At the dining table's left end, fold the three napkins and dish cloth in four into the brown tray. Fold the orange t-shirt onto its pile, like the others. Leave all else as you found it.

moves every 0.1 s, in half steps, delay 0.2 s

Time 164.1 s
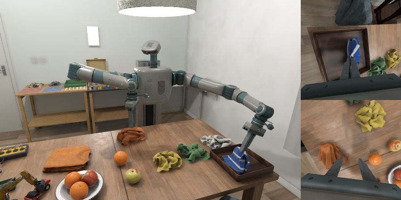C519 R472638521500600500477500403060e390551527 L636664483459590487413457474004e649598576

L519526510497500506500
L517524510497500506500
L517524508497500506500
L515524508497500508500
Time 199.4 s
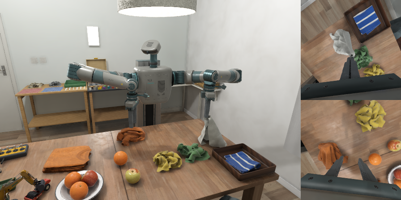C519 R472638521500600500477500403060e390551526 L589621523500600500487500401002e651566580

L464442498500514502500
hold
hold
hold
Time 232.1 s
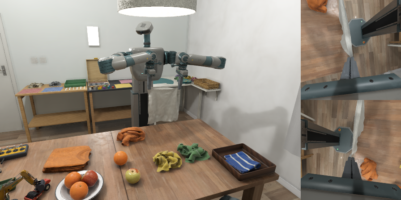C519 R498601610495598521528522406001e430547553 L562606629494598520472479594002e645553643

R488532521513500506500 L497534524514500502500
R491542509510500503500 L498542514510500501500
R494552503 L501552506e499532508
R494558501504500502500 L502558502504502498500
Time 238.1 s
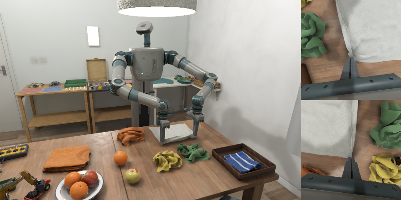C519 R521674532500600500529500404001e443583559 L584674555500600500471500596002e625584627

R488466533494500499500e475482493 L491470525496500498500
R488462535492500499500e475482493 L493468527494500497500
R488458537492500499500 L493464529492500497500
R488456539492500497500 L490462531492500497500
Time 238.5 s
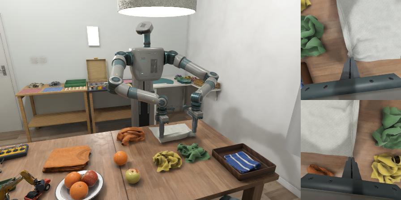C519 R520668538500600497529497404001e439579558 L583669559501600498471503596002e629582630

R487458541494500497500 L490462533492500497500
R485460543494500497500 L490464533492500497500
R485460545492500499500 L490466535492500497500
R485462547492500497500 L490468535492500497500
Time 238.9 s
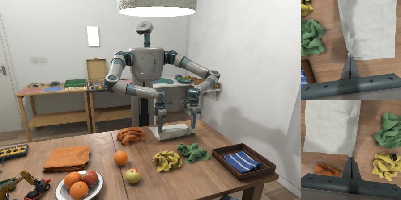C519 R518661545502600492529492405001e434576557 L581663565503600493471508595002e633580634

R486464549490500497500 L490470537492500497500
R484468553490500497500 L490470539492500497500
R484470555490500497500 L489472541490500497500
R484476555490500499500 L489478541490500497500
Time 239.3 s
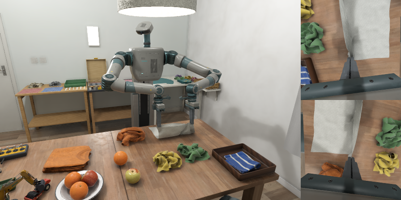C519 R516655553504599486529486405001e430574556 L580658571504599487471513595002e637578638

R484482553490500499500 L489484541491500495500
R484492549490500497500e498502502 L490492539491500495500
R485500547492500497500 L490500537490500497500
R485508543492500497500 L490508533490500497500
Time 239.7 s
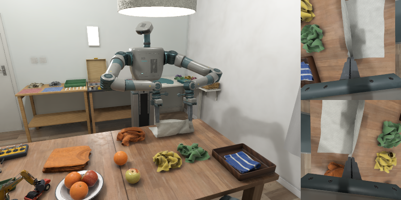C519 R514652562505598480528479406001e428574557 L578655578506598481472520594002e640578643

R487514541492500497500 L490512531492500497500
R487520541490500497500 L490516531492500497500e504512515
R488522539490500497500 L492518531490500497500e502514516
R488522537490500497500 L493518529490500497500
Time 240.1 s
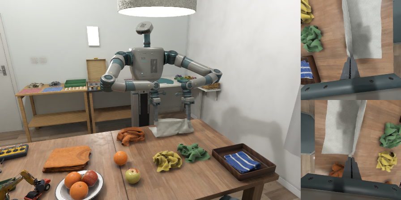C519 R512654569507597475528474408001e428577558 L577657583508597476472525593002e641580647

R488522537490500497500 L493520529490500497500
R488524537490500499500 L493520527492500497500
R488526537492500499500 L493522527492500495500
R488528535492500499500 L493524527492500495500
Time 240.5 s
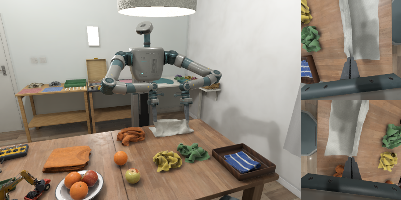C519 R510658576509595469528468409001e428583559 L575661588509595470473531591002e642583650

R488530533492500497500 L493526527492500497500
R488530533492500497500 L493526525492500497500
R488532533492500497500 L493526525492500497500
R488532533492500499500 L493528525492500497500
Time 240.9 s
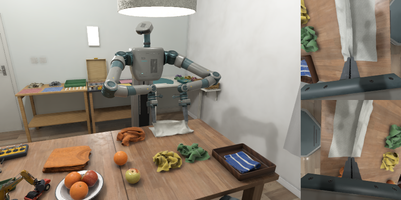C519 R508664582511593465527463411001e430589562 L574666593511593465473536589002e641588654

R488532531492500499500 L495528524492500497500
R489530529492500499500 L496526522492500495500
R489528527492500497500e508528515 L496524522492500495500
R489526525492500497500 L496522520492500497500
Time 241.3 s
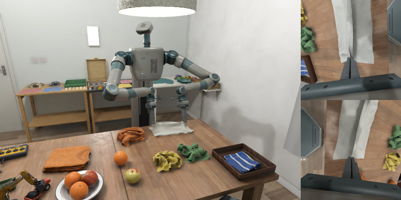C519 R507669587511591461527459413001e431596565 L573670597512592462474540588002e641592657

R489524523 L496520518494500497500
R491524523496500500500 L498520518496498498500
R492522521496500500500 L498520518496498498500
R492522521496500500500 L498518518496500498500
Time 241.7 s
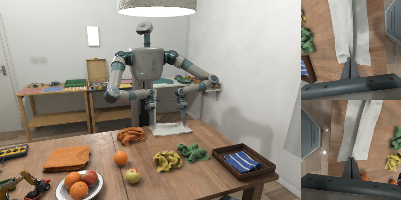C519 R506674591513590457526456414001e432601567 L572674601513590458474544586002e640596660

R492520519496500500500 L498518516496500498500
R490518517496500500500 L498516514496500498500
R490518515496500500500 L499514512496498498500
R493512509 L499508508
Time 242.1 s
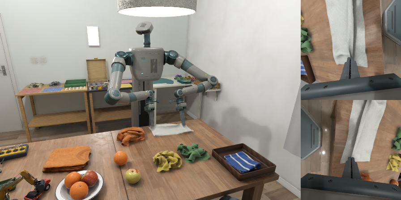C519 R505678595513589456526454415001e433605570 L572677603513589456475546585002e640599662

hold
L502502502
L502502502500500498500
hold
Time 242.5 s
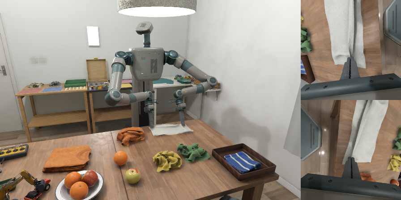C519 R505679596514588455526453416001e433606571 L571678604513588455474547585002e639600663

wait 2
R496500502504500502500 L504502500506500499510
R494498503508502505500 L504504498510498501518e502484480
R496498504509502505500 L502502498514498504500
R496498504510500503500 L498500500516500504510
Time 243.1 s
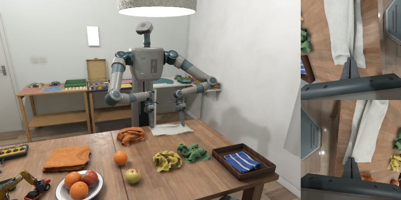C519 R504679596513589456526455415001e432606571 L572679604513589457474545586020e639599662

R494500503510500503500 L498500502516500504500
R494498503512500503500 L498500504516500504500
R494498503512500503500 L499502512523500507500
R496500504512500503500 L500504520531500510504
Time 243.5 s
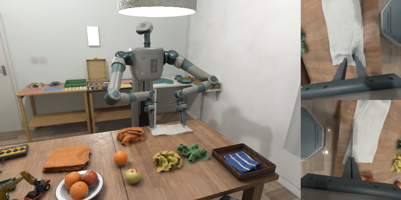C519 R504679596510592462527461412001e431604570 L572679604511593466473536589030e640596659

R493500505510500503500 L503506527535500512500
R493500505510500503510 L504506533535498512500
R493500507508500503508 L504502533529498509500
R495500506506500501506 L504500533521500506500
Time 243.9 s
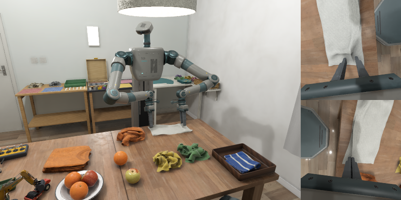C519 R503679597509594468527467410001e430603569 L572681607506598482472519594034e641592657

R495500506504500500500 L505498529514500504500
R495498506504500500515 L503498528512500503500
R495498506504500500500 L501498530510500503500
R493498507506500503500 L500498532510500503500
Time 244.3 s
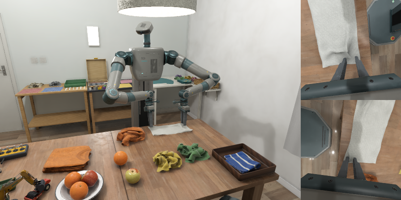C519 R502680598508595471528470409026e429602569 L573681612503600495471506595034e642590657

R492500515512500503500 L500500534
R489502525519500506503e495488493 L500500536504500500500
R486504535525500507500e491486493 L499500540
R483504540529500509500 L497498540
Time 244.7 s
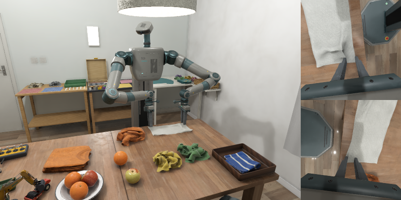C519 R501680600506597478528477407029e428601568 L574681619501600500471500596034e643590660

R483504540529500509500 L498498534
R482500532527500509508 L499496526500500500505
R484490518519500506500 L502488516
R487476505510500501506 L503474506500500500507
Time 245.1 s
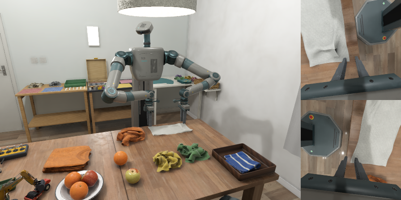C519 R499681606501600493529493405037e426600568 L574681624501600500471500596034e645590663

R489456495504500500500 L504454498
R487436487502500500507 L504434496500500500505
R486418478 L507418491
R487412474500500500500 L508412487
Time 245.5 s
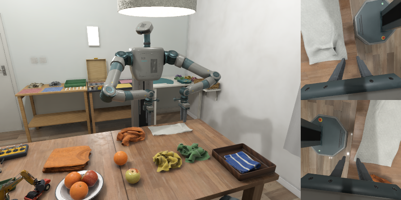C519 R497676607499600500529500404050e424595565 L575676625501600500471500596050e646586664

R490434481 L505436489
L503466494
hold
hold
